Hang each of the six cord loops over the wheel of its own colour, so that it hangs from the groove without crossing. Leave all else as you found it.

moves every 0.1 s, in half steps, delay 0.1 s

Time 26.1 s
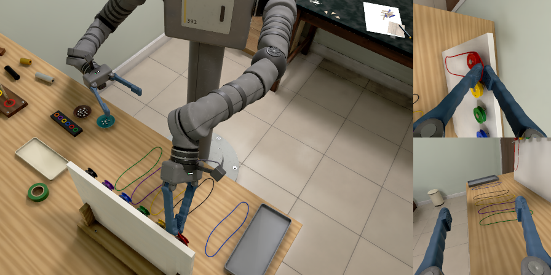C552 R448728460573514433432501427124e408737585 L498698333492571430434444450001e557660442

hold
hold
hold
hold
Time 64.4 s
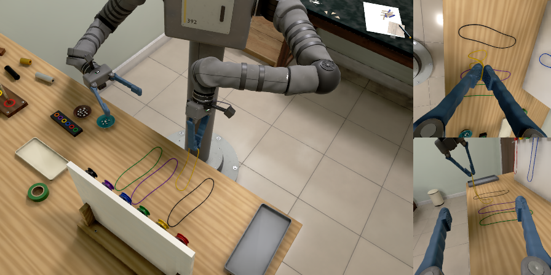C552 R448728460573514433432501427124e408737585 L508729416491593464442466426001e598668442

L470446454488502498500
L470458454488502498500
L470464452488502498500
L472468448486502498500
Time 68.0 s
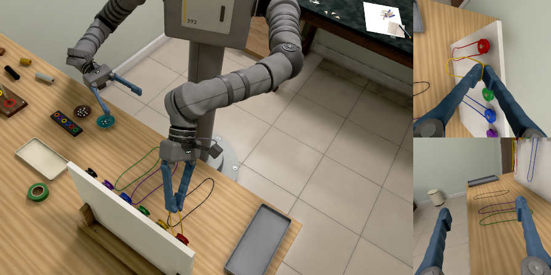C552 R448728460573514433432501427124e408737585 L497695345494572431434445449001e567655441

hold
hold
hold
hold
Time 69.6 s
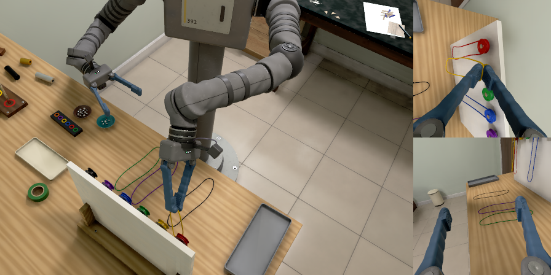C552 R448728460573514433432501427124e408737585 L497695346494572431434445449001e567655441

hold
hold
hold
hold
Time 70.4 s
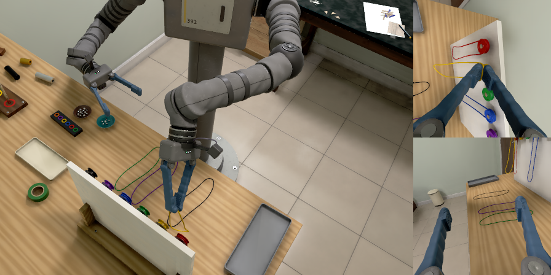C552 R448728460573514433432501427124e408737585 L497695346494572431434445449001e567655441

L496500492
L492500484
L488500478502498498500
L488500476
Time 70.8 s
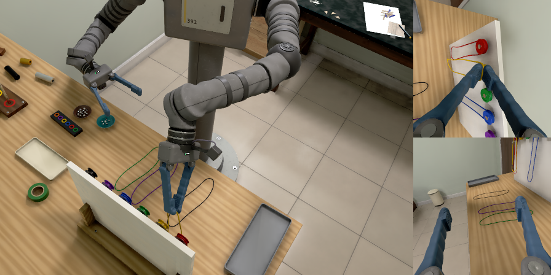C552 R448728460573514433432501427124e408737585 L496695344494572431434446449001e565655441

L488500474
L488500474
L486502474502500500500
L484500480
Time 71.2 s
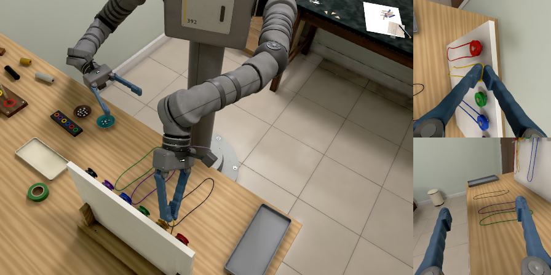C552 R448728460573514433432501427124e408737585 L494695339495573432434447447001e557656442

L484502490
L486502500500498498500
L486502506
L486504510
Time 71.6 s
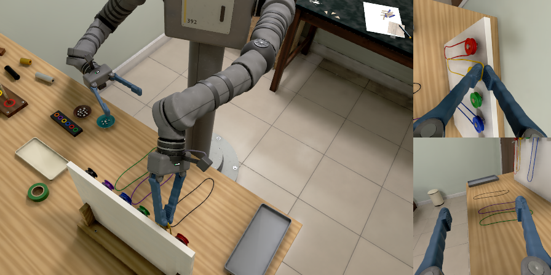C552 R448728460573514433432501427124e408737585 L491696338496574433434448446001e548656445

L486506510
L486506510
L484506510
L486506510
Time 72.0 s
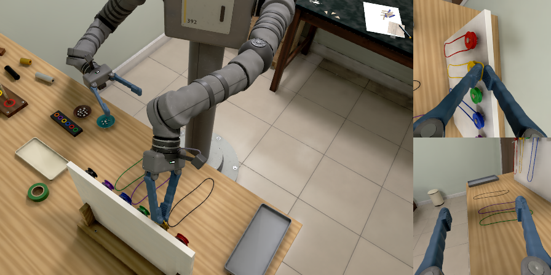C552 R448728460573514433432501427124e408737585 L489696339496574433434448446001e547657445

L486508510
L486508510
hold
hold
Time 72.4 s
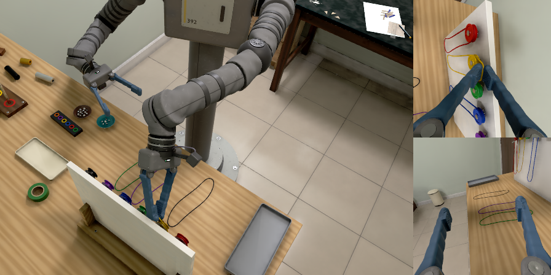C552 R448728460573514433432501427124e408737585 L486698341496574433434448446001e546657445

hold
hold
hold
hold
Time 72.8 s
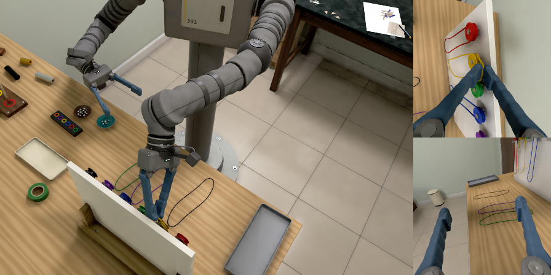C552 R448728460573514433432501427124e408737585 L486698341496574433434448446001e546657445

hold
hold
hold
hold
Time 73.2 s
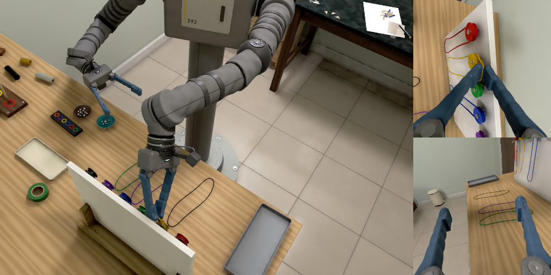C552 R448728460573514433432501427124e408737585 L486698341496574433434448446001e546657445

hold
hold
hold
hold
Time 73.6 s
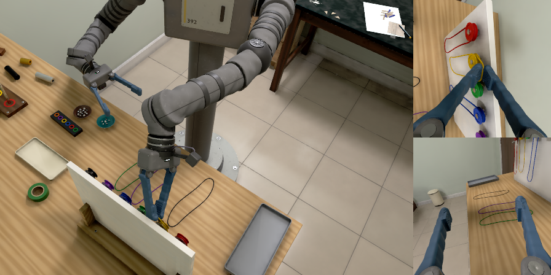C552 R448728460573514433432501427124e408737585 L486698341496574433434448446001e546657445

hold
hold
hold
hold
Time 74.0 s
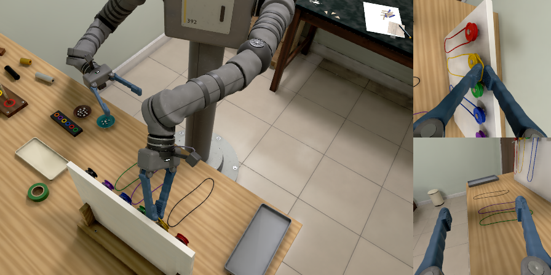C552 R448728460573514433432501427124e408737585 L486698341496574433434448446001e546657445

hold
hold
hold
hold
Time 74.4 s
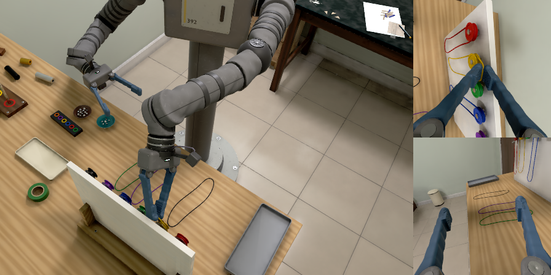C552 R448728460573514433432501427124e408737585 L486698341496574433434448446001e546657445

hold
hold
hold
hold
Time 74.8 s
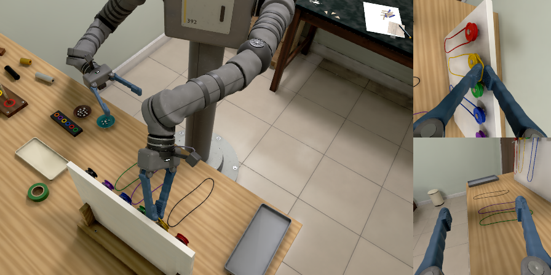C552 R448728460573514433432501427124e408737585 L486698341496574433434448446001e546657445

hold
hold
hold
hold
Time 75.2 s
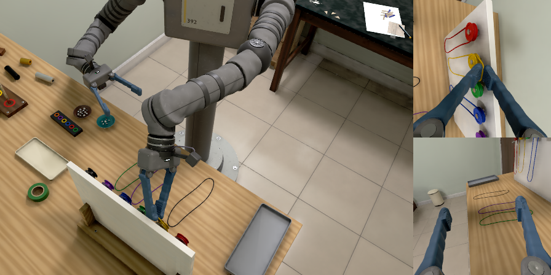C552 R448728460573514433432501427124e408737585 L486698341496574433434448446001e546657445

hold
hold
hold
hold
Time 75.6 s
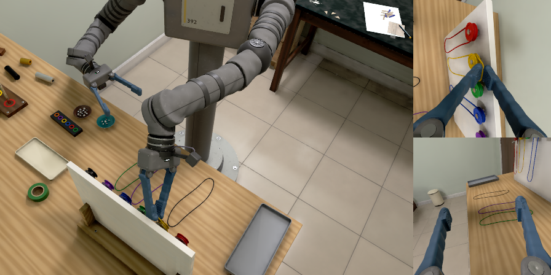C552 R448728460573514433432501427124e408737585 L486698341496574433434448446001e546657445

hold
hold
hold
hold
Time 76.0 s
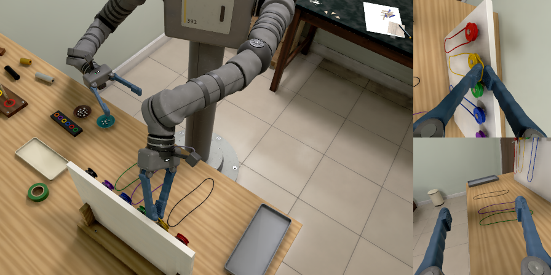C552 R448728460573514433432501427124e408737585 L486698341496574433434448446001e546657445

hold
hold
hold
L502500502500500500510
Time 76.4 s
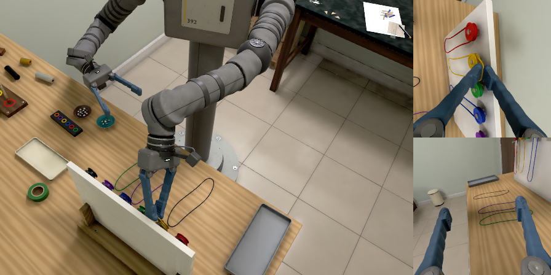C552 R448728460573514433432501427124e408737585 L486698341496574433434448446001e546657445

L502500504500500500509
hold
hold
hold
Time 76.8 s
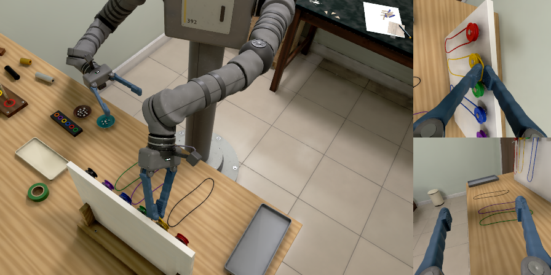C552 R448728460573514433432501427124e408737585 L486698342496574433434448446001e547657445

hold
hold
hold
hold
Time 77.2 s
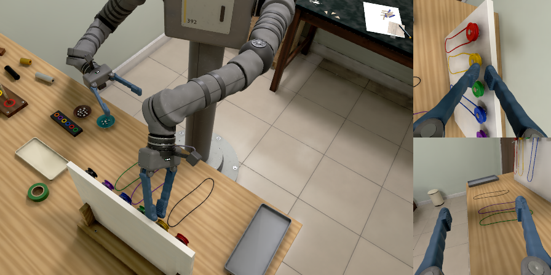C552 R448728460573514433432501427124e408737585 L486698342496574433434448446010e547657445

hold
hold
hold
hold
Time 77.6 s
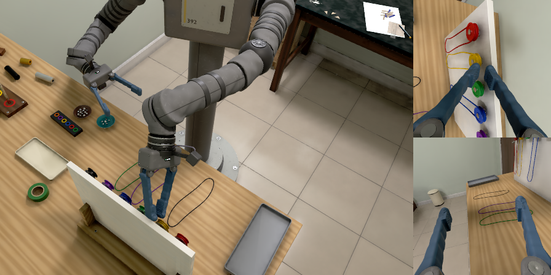C552 R448728460573514433432501427124e408737585 L486698342496574433434448446010e547657445

hold
hold
hold
hold
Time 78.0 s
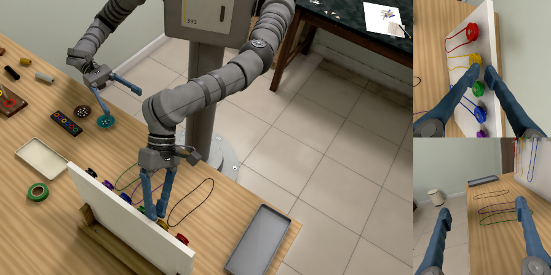C552 R448728460573514433432501427124e408737585 L486698342496574433434448446010e547657445

hold
hold
hold
hold
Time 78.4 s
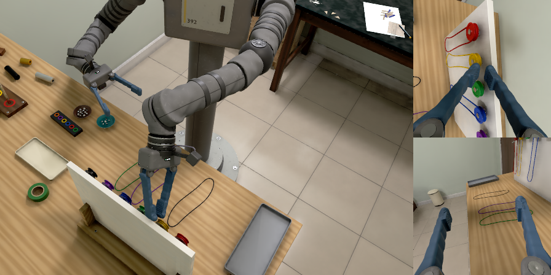C552 R448728460573514433432501427124e408737585 L486698342496574433434448446010e547657445

hold
hold
hold
hold
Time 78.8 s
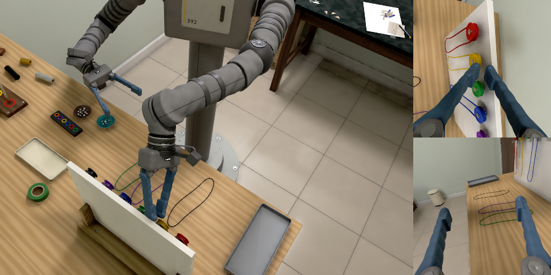C552 R448728460573514433432501427124e408737585 L486698342496574433434448446010e547657445

hold
hold
hold
hold
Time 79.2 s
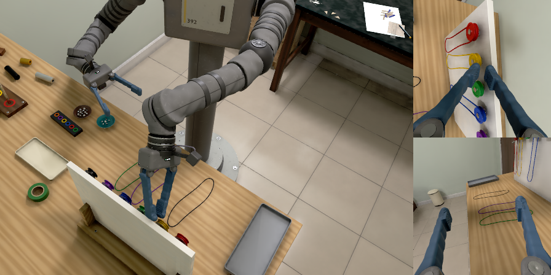C552 R448728460573514433432501427124e408737585 L486698342496574433434448446010e547657445

hold
hold
hold
hold
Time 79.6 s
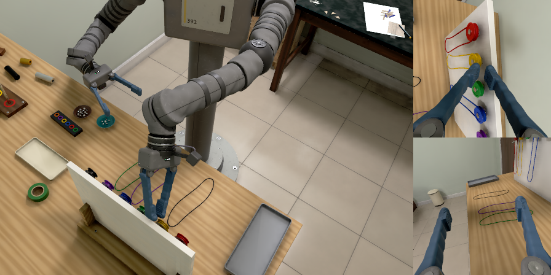C552 R448728460573514433432501427124e408737585 L486698342496574433434448446010e547657445

R502502498496494506460 L518498518
R506504498492488514460 L538494538500500500540
R512506494486482524460 L568492556500498500540
R514508494482478528460 L586492564502496500540
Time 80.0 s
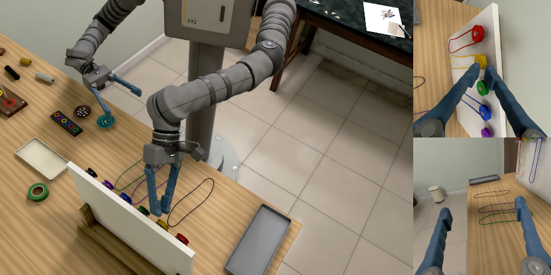C552 R449729460575516436435495424113e407737583 L490697346496574432434448447010e554656443

R514510492480476530460 L600494566502496500540
R516512490478476532460 L608496562502496500540e634486500
R516512488478476532460 L612496558502494500528
R516514488478474532478e482500450 L612498552
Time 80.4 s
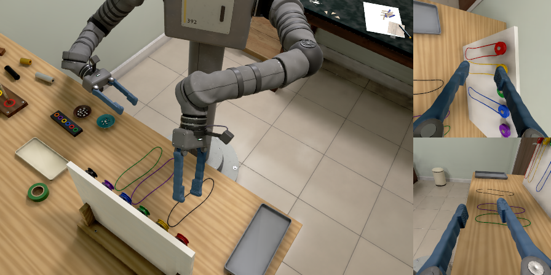C552 R452731458580522444450474418044e402736576 L507696357497573432435447445050e579652441

R516514488480474530500e482498448 L612498548502494500500
R518514488480474530500e482498448 L614500546
R518514488480474530500e482494450 L616500546502494498500
R516514488478474532500e482494450 L616500544502494498500
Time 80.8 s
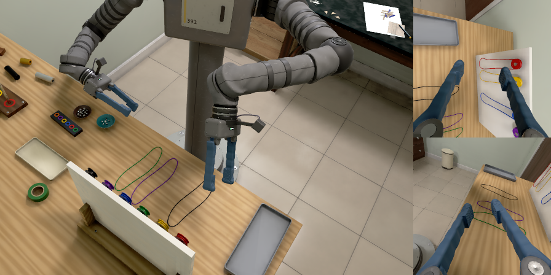C552 R455733456583531454470455416036e399736567 L527696366499573432437447443070e601651445

R514514488478474532500e484492450 L616502542502494500500
R514514488478474530500e486492450 L616504540502494500500
R516514488480474530500e488492450 L618508538
R516514488480474530500e490494450 L616508538502496498500
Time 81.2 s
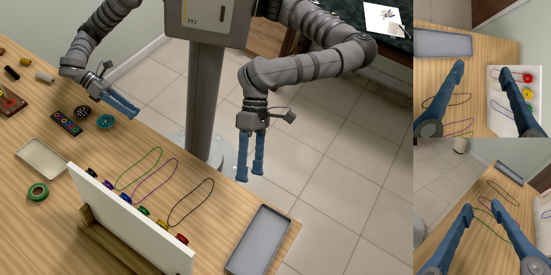C552 R457736454583541463494440420036e396735558 L548696373502574432439447441070e620651452

R514514488480474530500 L616512536502494500500
R514514488480474530500 L614516536502494500500
R512514486478472530500 L614522534502494500500
R514514486478472530500 L608528532
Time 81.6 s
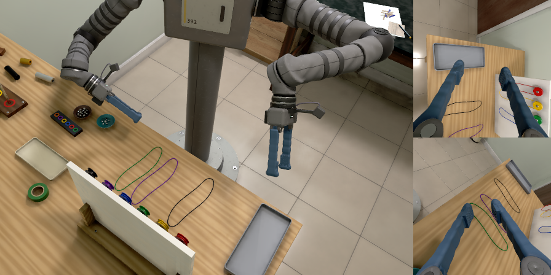C552 R460738452580552470518432429036e395734549 L568698380503574433440448439070e637654464

R514514486480472530500 L586536524500496500500
R512514486480474530500e504496452 L558538516
R512514486480474530500e508498454 L528528508
R512514486480472528500
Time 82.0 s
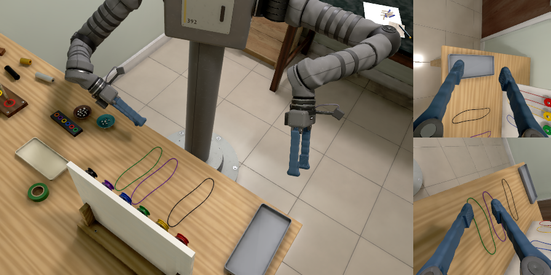C552 R462741449574563476542429444036e394732540 L583705384505574433442448438070e648659475

R512514486480472528500
R510514486480472530500
R512514486480472530500
R512512486480472530500
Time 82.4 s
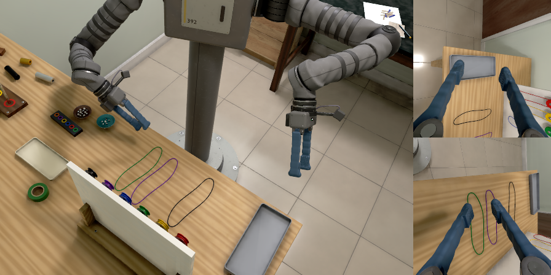C552 R465743447566572479563432462036e396732532 L583705384505574433442448438070e649659476

R512512486480472528500e516498458
R510512486480472528500e518498460 L500500500
R510512484482472530500e518498460
R510512484482472530500
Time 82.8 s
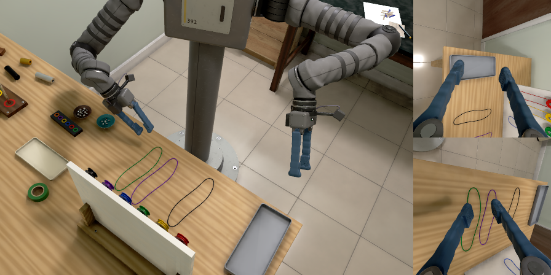C552 R467746444556581480579441482036e398731525 L583705384505574433442448438070e649659475

R512512484482470530500
R512512484482470530500
R510512484482470530500
R510510484482472530500
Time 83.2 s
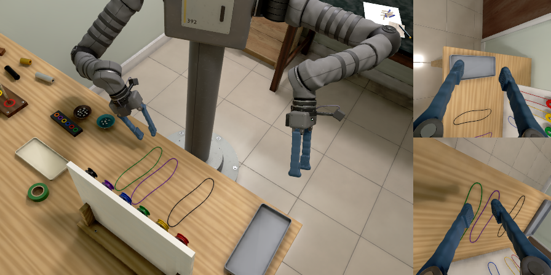C552 R469748441543588480590457504036e401730517 L583705384505574433442448438070e649659476

R510510484482472530500
R510510484482472530500e526504470
R510512484482470530500
R510512486484470530500
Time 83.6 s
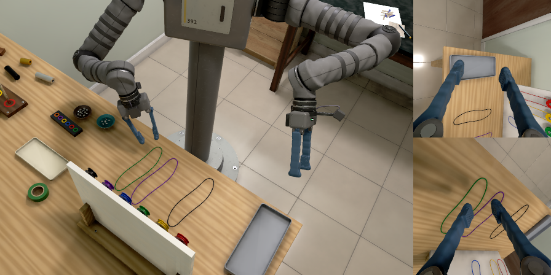C552 R470750438530592477594475524036e404729512 L583705384505574433442448438070e649659476

R510510484484472530500
R510510484484472532500
R510510484484472532500
R510512486486472532500
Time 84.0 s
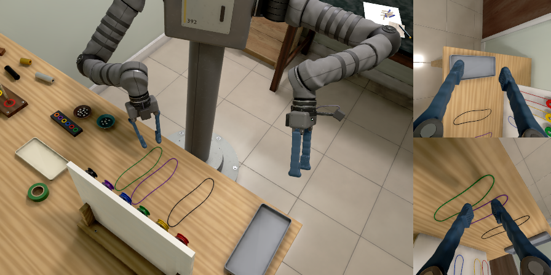C552 R472752435517594471590497543036e409730507 L583705384505574433442448438070e649659476

R510510486486472532500e528506482
R510510486486472532500e530508484
R510510486486472532500
R510510486486472534500
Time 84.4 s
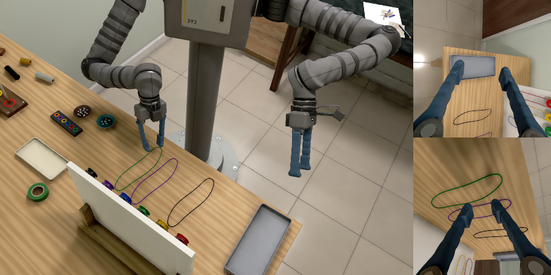C552 R474754433504594465580518557036e413730503 L583705384505574433442448438070e649659476

R510510486488472534500
R510510486488474532500
R508508488490478526500
R506504492494484520500
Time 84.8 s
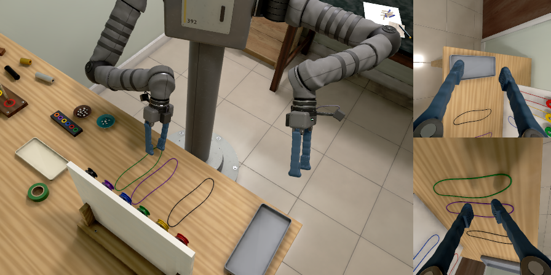C552 R476756430492590458563538567036e417731501 L583705384505574433442448438070e649659476

hold
R502500498498496504500
R500502500
hold
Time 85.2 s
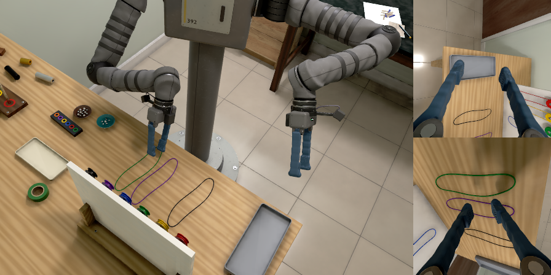C552 R476756429488588455557543570036e419731500 L583705384505574433442448438070e649659476

hold
R490518510
R482536518
R478548520 L500500500
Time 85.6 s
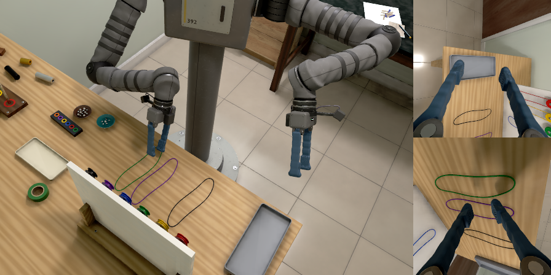C552 R475759431488589455557543570036e417732502 L583705384505574433442448438070e649659476

R486546512
R492538506
R498528504
R506516512
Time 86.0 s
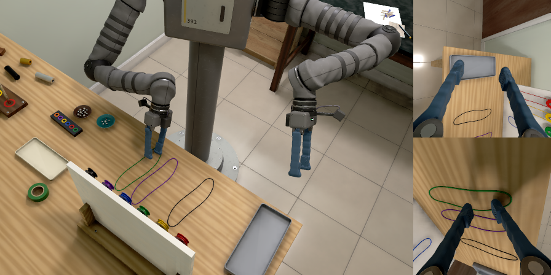C552 R473766432488589455557543570036e415733506 L583705384505574433442448438070e649659476

R516506524
R526502538
R534502548
R536502550
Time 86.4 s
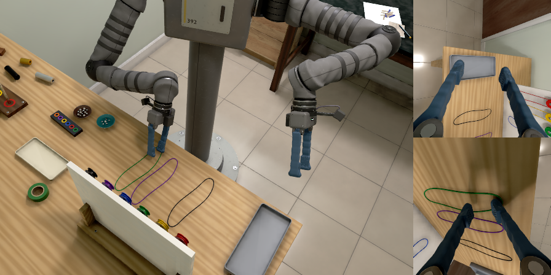C552 R476767438488588455557543570035e416736508 L583705384505574433442448438070e649659476

R536502552
R534502550
R532502546
R528502538
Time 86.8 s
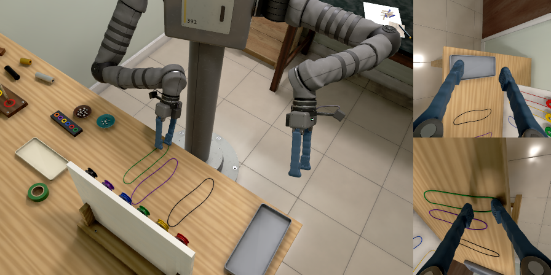C552 R482767446489588455557543570035e419739510 L583705384505574433442448438070e649659476

R520500528
R510494516
R504484508
R506486512
